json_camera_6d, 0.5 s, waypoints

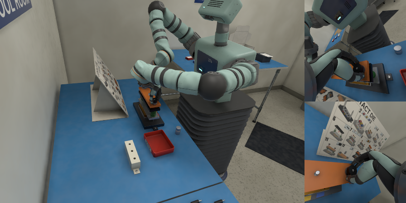R -44 -93 1020, -8 84 53, -93 -25 27, 33, tips 12 16 104, 20 61 105, 6 62 105. L 11 -8 895, -7 84 53, -57 40 -71, 31, tips 14 -18 104, 20 -61 105, 5 -62 105. Base. Camera 619, 7 -84 -53
{"right": {"position": [-0.044, -0.093, 1.020], "rotation": [-0.361, 0.476, -0.802, -0.930, -0.253, 0.268], "gripper": 0.033, "thumb": [0.012, 0.016, 0.104], "index": [0.020, 0.061, 0.105], "middle": [0.006, 0.062, 0.105]}, "left": {"position": [0.011, -0.008, 0.895], "rotation": [0.816, 0.356, -0.456, -0.574, 0.401, -0.714], "gripper": 0.031, "thumb": [0.014, -0.018, 0.104], "index": [0.020, -0.061, 0.105], "middle": [0.005, -0.062, 0.105]}, "base": [0.000, 0.000, 0.000]}

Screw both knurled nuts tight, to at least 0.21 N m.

{"right": {"position": [-0.043, -0.093, 1.020], "rotation": [0.087, 0.534, -0.841, -0.994, -0.013, -0.111], "gripper": 0.035, "thumb": [0.013, 0.015, 0.104], "index": [0.020, 0.063, 0.105], "middle": [0.006, 0.063, 0.105]}, "left": {"position": [0.011, -0.009, 0.896], "rotation": [0.985, 0.142, -0.095, -0.156, 0.520, -0.840], "gripper": 0.035, "thumb": [0.013, -0.015, 0.104], "index": [0.020, -0.063, 0.105], "middle": [0.005, -0.063, 0.105]}, "base": [0.000, 0.000, 0.001]}
